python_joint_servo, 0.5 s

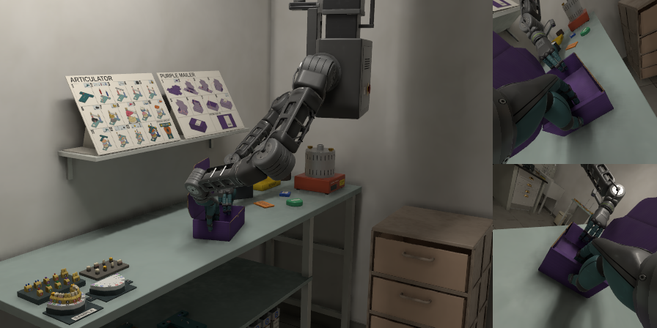R joints 58 25 -110 70 -36 28 81, 439 -11 46, -2 22 -98, -7 97 22, 3, tips 18 42 121, 25 59 125, 9 60 125, -10 43 55. L joints 13 41 -39 85 -99 57 105, 423 200 52, 0 -4 -100, -9 100 -4, 28, tips 15 -28 125, 23 -70 126, 6 -70 125, -13 -70 120. Torso joints 589. Base. Camera -300 1972 671, 31 -93 -20, -95 -32 0
right.servo_j([1.017, 0.442, -1.911, 1.220, -0.625, 0.492, 1.414])
right.gripper.move(0.003)
right.move_thumb(0.018, 0.042, 0.121)
right.move_index(0.025, 0.059, 0.125)
right.move_middle(0.009, 0.060, 0.125)
right.move_ring(-0.010, 0.043, 0.055)
left.servo_j([0.229, 0.707, -0.688, 1.491, -1.726, 1.001, 1.826])
left.gripper.move(0.028)
left.move_thumb(0.015, -0.028, 0.125)
left.move_index(0.023, -0.070, 0.126)
left.move_middle(0.006, -0.070, 0.125)
left.move_ring(-0.013, -0.070, 0.120)
torso.move(0.589)
base.move(0.000, 0.000, 0.000)

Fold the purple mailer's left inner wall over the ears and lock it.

right.servo_j([0.996, 0.426, -1.914, 1.191, -0.626, 0.493, 1.406])
right.gripper.move(0.000)
right.move_thumb(0.020, 0.068, 0.108)
right.move_index(0.020, 0.042, 0.118)
right.move_middle(0.005, 0.042, 0.116)
right.move_ring(-0.010, 0.042, 0.056)
left.servo_j([0.228, 0.679, -0.698, 1.435, -1.724, 0.984, 1.784])
left.gripper.move(0.025)
left.move_thumb(0.015, -0.029, 0.124)
left.move_middle(0.006, -0.069, 0.124)
torso.move(0.588)
